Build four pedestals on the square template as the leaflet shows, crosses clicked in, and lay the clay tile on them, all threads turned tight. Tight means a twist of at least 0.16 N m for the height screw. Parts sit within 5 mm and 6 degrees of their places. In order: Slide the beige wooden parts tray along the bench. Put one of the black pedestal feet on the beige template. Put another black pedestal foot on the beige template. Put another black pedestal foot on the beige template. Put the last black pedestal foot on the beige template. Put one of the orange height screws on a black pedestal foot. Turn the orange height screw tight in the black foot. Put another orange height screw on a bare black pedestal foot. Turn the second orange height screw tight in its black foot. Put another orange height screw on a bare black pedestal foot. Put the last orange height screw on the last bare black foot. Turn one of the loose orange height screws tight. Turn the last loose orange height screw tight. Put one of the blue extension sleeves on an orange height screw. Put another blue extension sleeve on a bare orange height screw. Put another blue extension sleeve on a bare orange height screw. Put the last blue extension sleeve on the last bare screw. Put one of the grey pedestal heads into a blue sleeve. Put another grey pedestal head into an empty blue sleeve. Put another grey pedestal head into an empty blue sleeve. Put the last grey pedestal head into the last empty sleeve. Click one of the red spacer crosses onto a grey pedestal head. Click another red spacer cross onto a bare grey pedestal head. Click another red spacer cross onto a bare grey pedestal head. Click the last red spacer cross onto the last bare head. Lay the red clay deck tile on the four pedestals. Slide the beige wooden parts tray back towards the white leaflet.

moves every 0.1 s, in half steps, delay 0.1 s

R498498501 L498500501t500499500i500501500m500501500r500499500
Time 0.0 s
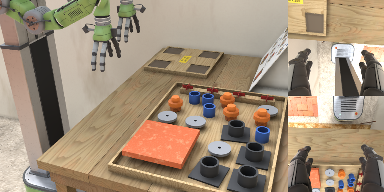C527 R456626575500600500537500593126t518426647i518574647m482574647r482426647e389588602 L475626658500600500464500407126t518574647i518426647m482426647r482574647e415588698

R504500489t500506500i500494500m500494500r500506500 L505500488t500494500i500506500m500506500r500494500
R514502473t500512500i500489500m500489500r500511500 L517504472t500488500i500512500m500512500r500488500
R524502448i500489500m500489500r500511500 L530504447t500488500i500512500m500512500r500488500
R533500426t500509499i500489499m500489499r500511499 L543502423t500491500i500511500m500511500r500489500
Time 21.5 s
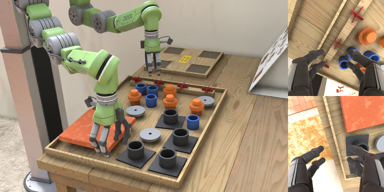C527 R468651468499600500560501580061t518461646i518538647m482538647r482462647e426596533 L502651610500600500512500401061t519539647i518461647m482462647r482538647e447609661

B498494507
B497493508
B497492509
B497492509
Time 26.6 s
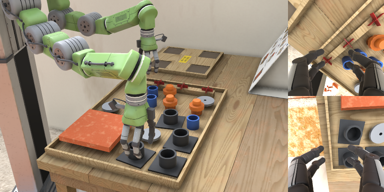C527 R488651466500600500543500590061t518461646i518538647m482538647r482462647e435596522 L499652618500600500537500407061t519539647i518461647m482462647r482538647e433609653

L558498596499474498500
L555498602499474498500
L552498606502474499500
L547498609502472499500
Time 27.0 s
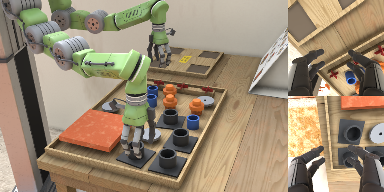C527 R488651466500600500543500590061t518461646i518538647m482538647r482462647e435596522 L512652637500600499554500416061t519539647i518461647m482462647r482538647e440608660

L541498611502472499500
L537498616499474498500
L531498618499474498500
L523500620502474499500
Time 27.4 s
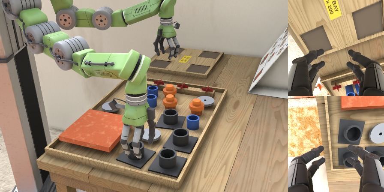C527 R488652466500600500543500590061t518461646i518538647m482538647r482462647e435596522 L521652660500600500569500428061t519539647i518461647m482462647r482538647e446606669

L520500622502474499500
L513498623502474499500
L507498623500474500500
L501498620500474500500
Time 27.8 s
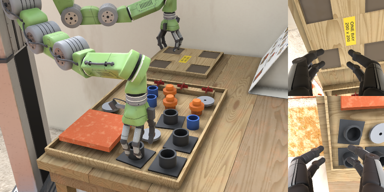C527 R488651466500600500543500590061t518461646i518538647m482538647r482462647e435596522 L526652685500600500582500442061t519539647i518461647m482462647r482538647e450605679

L497500613502476499500
L494498592502482499500
L492498566502486499500
L493498537
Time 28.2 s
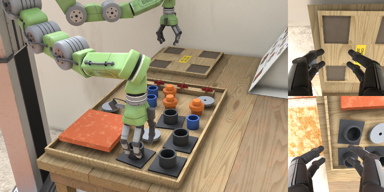C527 R488651467500600500543500590061t518461646i518538647m482538647r482462647e435596522 L526652708499600499590500457061t519539647i518461647m482462647r482538647e452603689

hold
hold
hold
hold
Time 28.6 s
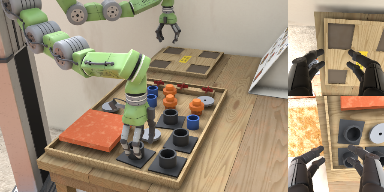C527 R488651467500600500543500590061t518461646i518538647m482538647r482462647e435596522 L525652713500600500591500460061t519539647i518461647m482462647r482538647e452603691

hold
B500499495
B501497487
B501495476
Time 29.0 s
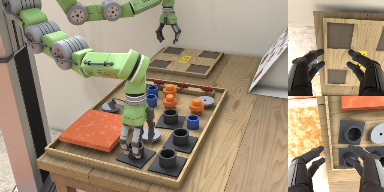C527 R487651466499600500544501590061t518461646i518538647m482538647r482462647e434596522 L526652711500600500591500459061t519539647i518461647m482462647r482538647e452603691

B502493466
B502491457
B502489449
B502487441
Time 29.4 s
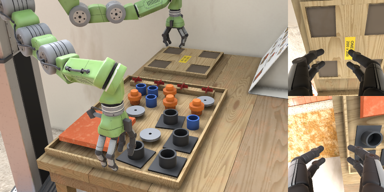C527 R470651451499600500553501585061t518461646i518538647m482538647r482462647e425596513 L535652691500600500586500449061t519539647i518461647m482462647r482538647e458603680

B503485434
B503484428
B503483423
B503483419
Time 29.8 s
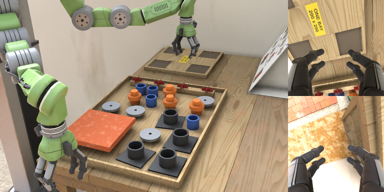C527 R434651428499600500568500573061t518461646i518538647m482538647r482462647e403596499 L544652651500600500575500434061t519539647i518461647m482462647r482538647e467603657

B503482417
R497498504 B503482416
B503482416
B503482417
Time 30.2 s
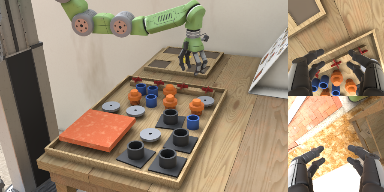C527 R384651410500600500584500554061t518461646i518538647m482538647r482462647e372596487 L545652600500600500557500418061t519539647i518461647m482462647r482538647e471603625

B503482419
B505484421
B506486426
B506488433
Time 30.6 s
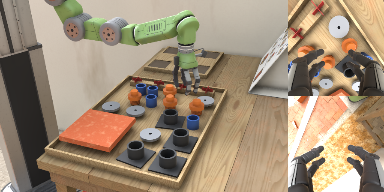C527 R331651406500600500594500534061t518461646i518538647m482538647r482462647e339596483 L531650554501600500536500407061t519539647i518461647m482462647r482538647e468603594

B505489441
B504491449
B503492457
B502494466
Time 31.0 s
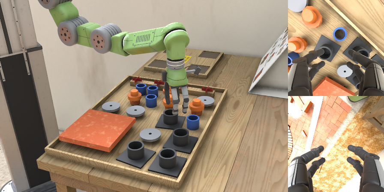C527 R298651409500600500598500518061t518461646i518538647m482538647r482462647e316596484 L519651523500600501520500402061t519539647i518461647m482462647r482538647e463602571

L506506499 B502495475
B501497486
hold
hold
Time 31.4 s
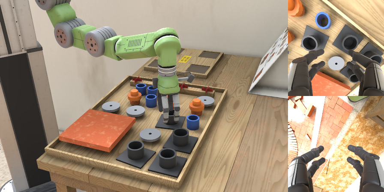C527 R284651412500600500599500511061t518461646i518538647m482538647r482462647e305596487 L513651511500600500514500401061t519539647i518461647m482462647r482538647e458602561

hold
hold
hold
hold
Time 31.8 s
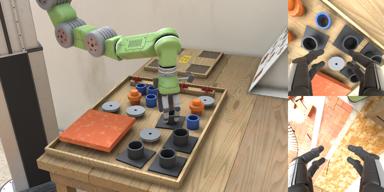C527 R285651413500600500599500511061t518461646i518538647m482538647r482462647e305596487 L513651512500600500514500401061t519539647i518461647m482462647r482538647e458602561

hold
hold
hold
hold
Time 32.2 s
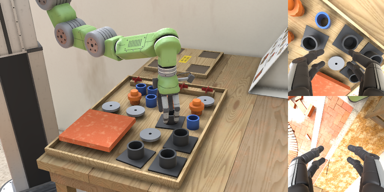C527 R285651412500600500599500512061t518461646i518538647m482538647r482462647e305596486 L513651512500600500514500401061t519539647i518461647m482462647r482538647e458602561

L514504487
L523504475
L537504462
L546508453
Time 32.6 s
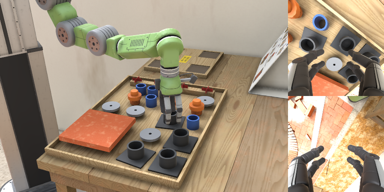C527 R285651412500600500599500511061t518461646i518538647m482538647r482462647e305596486 L515651509500600500514500401061t519539647i518461647m482462647r482538647e460601559

L543512457
L534518465
L522514481499502498500
hold
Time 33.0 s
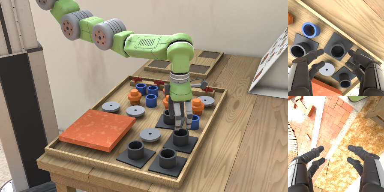C527 R285651412500600500599500512061t518461646i518538647m482538647r482462647e305596486 L522653502500600501514501401061t519539647i518461647m482462647r482538647e467593552

hold
hold
hold
hold
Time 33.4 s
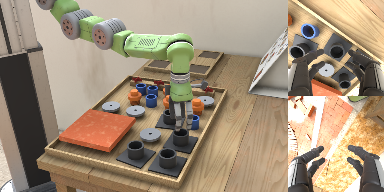C527 R285651412500600500599500511061t518461646i518538647m482538647r482462647e305596487 L522653502500600500514500401061t519539647i518461647m482462647r482538647e467593552

hold
hold
hold
hold
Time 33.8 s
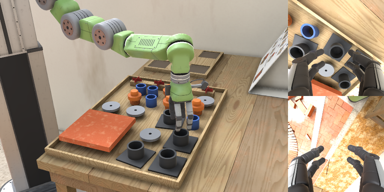C527 R285651412500600500599500512061t518461646i518538647m482538647r482462647e305596486 L522653501500600500514500401061t519539647i518461647m482462647r482538647e467593552

L506506495
L510510493
L512512492
L510510493
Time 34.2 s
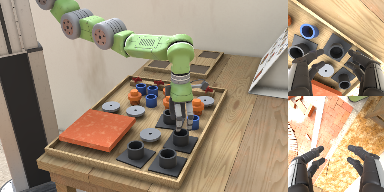C527 R285651412500600500599500512061t518461646i518538647m482538647r482462647e305596487 L522653501500600500514500401061t519539647i518461647m482462647r482538647e468592552

hold
hold
hold
L505526496
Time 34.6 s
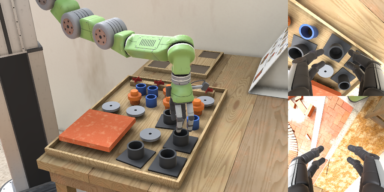C527 R285651412500600500599500512061t518461646i518538647m482538647r482462647e305596486 L523654501500600500514500401061t519539647i518461647m482462647r482538647e468592552

L503546496
L505554496
L508548494t500497500i500503500m500503500r500497500
L508542494t500495500i500505500m500505500r500495500
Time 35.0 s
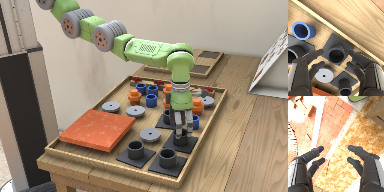C527 R285651412500600500599500512061t518461646i518538647m482538647r482462647e305596487 L522661501500600500514500401061t519539647i518461647m482462647r482538647e468595552

L506534495t500495500i500505500
L506520495t500495500i500505500m500505500r500495500
Lt500495500i500505500m500505500r500495500
Lt500495500i500505500m500505500r500495500
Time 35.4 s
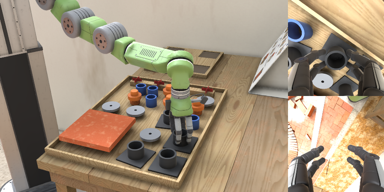C527 R285651412500600500599500512061t518461646i518538647m482538647r482462647e305596487 L522666501500600500514500401050t519533647i518467647m482467647r482533647e468596551

Lt500495500i500505500m500505500r500495500
Lt500494500i500505500m500505500r500495500
Lt500499500i500501500m500501500r500499500
R503498501 L508504494t500491497i500514496m500513496r500487496
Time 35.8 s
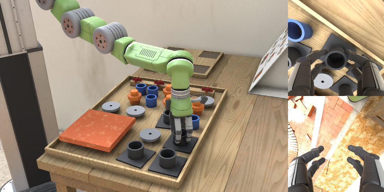C527 R285651412500600500599500512061t518461646i518538647m482538647r482462647e305596487 L522666501500600500514500401042t519528647i518470647m482471647r482529647e468596551

R503482501 L508488494t500483494i500526491m500526491r500475491
R503470501 L506466495t500476491i500534486m500534486r500466486
R503476501 L506440495m500532487r500468487
L505428497t499478492i500531488m500531488
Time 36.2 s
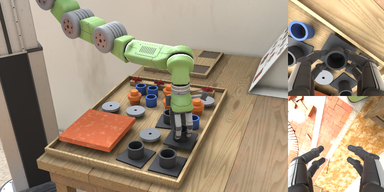C527 R285647412500600500599500511061t518461646i518538647m482538647r482462647e305595486 L522661501501600500514500401037t519526646i518473646m482474646r482527646e467595552

R503500501 L507432496t499479492
L505452497501496502500
L505476497501482502500
L507494501500462500500
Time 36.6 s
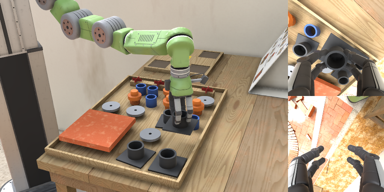C527 R285646412500600500599500511061t518461646i518538647m482538647r482462647e305594486 L522647501501600500516500401037t519526646i518473646m482474646r482527646e467591552

L506504504500438500500
L508504507501420502500
L506506508501410502500
L505506511500404500500
